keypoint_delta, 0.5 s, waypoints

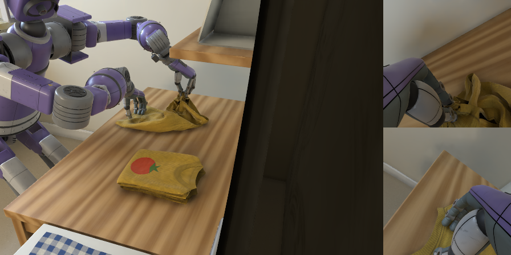R -215 577 1127, 1 100 2, 36 -2 93, 36, tips 15 21 124, 21 72 125, 4 72 125, -13 73 122. L -11 489 1140, 0 100 0, -100 0 7, 0, tips 15 -37 125, 21 -51 126, 3 -47 126, -13 -47 122. Base. Camera 592, 2 49 87, 100 -3 0

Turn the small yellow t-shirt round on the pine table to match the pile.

R500502500502499507496500491t500506499i500495499m500497500r500493500 L506492504500499502500499502t505460478i497525488m503511493r500500500 B500500500
